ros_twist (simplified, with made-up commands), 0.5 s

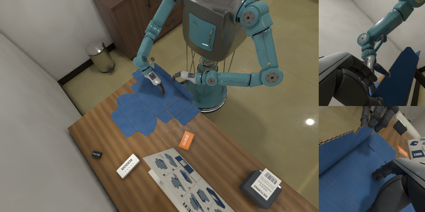R 502 -33 15, 1 2 -100, 4 100 2, 96, tips 15 -13 123, 21 106 124, 5 107 125. L 403 63 81, 37 -52 -77, -45 62 -64, 34, tips 12 -23 124, 21 -72 126, 4 -72 126. Base. Camera 821 547 960, -21 -43 -88, -74 66 -14

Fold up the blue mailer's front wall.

right_twist: {linear: {x: 0.000, y: 0.000, z: 0.000}, angular: {x: 0.00, y: 0.00, z: 0.00}}
right_gripper: {position: 0.096}
right_thumb: {thumb_x: 0.000, thumb_y: 0.000, thumb_z: 0.000}
right_index: {index_x: 0.000, index_y: 0.000, index_z: 0.000}
right_middle: {middle_x: 0.000, middle_y: 0.000, middle_z: 0.000}
left_twist: {linear: {x: -0.059, y: 0.001, z: -0.020}, angular: {x: 0.00, y: 0.00, z: 0.00}}
left_gripper: {position: 0.036}
left_thumb: {thumb_x: 0.006, thumb_y: 0.001, thumb_z: 0.001}
left_index: {index_x: 0.000, index_y: 0.000, index_z: 0.000}
left_middle: {middle_x: 0.000, middle_y: 0.000, middle_z: 0.000}
cmd_vel: {linear: {x: 0.000, y: 0.000}, angular: {z: 0.000}}
